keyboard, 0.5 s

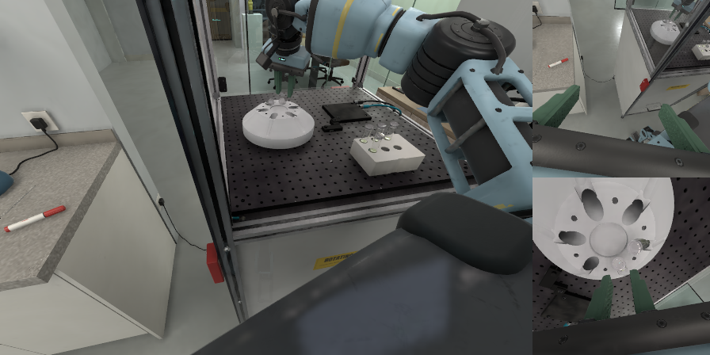R 52 219 610, 4 94 34, -90 -11 42, 25. L -348 -28 -92, 12 64 76, 99 1 -16, 110. Base. Head -29 42. Camera 1430, 0 67 74, 100 0 0

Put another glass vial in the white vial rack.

R> a5 f19 s3
